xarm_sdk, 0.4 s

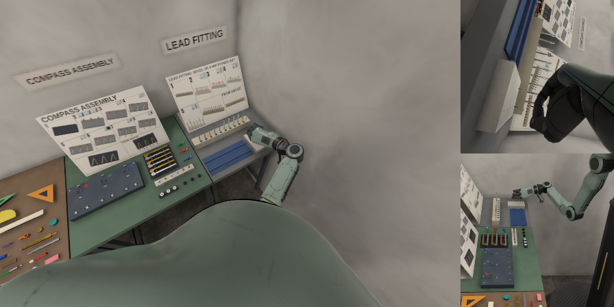R 713 31 868, 89 27 -37, -21 96 19, 0, tips 22 49 128, 25 63 130, 8 52 81, -13 50 72. Base. Head 14 56. Camera 99 17 1531, 54 14 -83, 25 -97 0
arm.set_servo_cartesian([712.6, 30.8, 868.3, 153.2, 65.2, 168.0])
arm.set_gripper_position(0)
arm.move_thumb(21.7, 48.8, 128.3)
arm.move_index(25.2, 62.5, 130.1)
arm.move_middle(8.4, 52.4, 80.8)
arm.move_ring(-13.5, 50.0, 72.1)
base.move(0.0, 0.0, 0.0)
head.move(14.3, 56.2)

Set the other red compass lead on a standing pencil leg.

arm.set_servo_cartesian([689.1, 89.2, 886.2, 155.6, 61.8, 170.2])
arm.set_gripper_position(3)
arm.move_thumb(22.4, 51.1, 127.1)
arm.move_index(25.3, 61.5, 129.8)
arm.move_middle(8.4, 52.5, 81.0)
arm.move_ring(-13.5, 49.9, 72.2)
base.move(0.3, 0.0, 0.0)
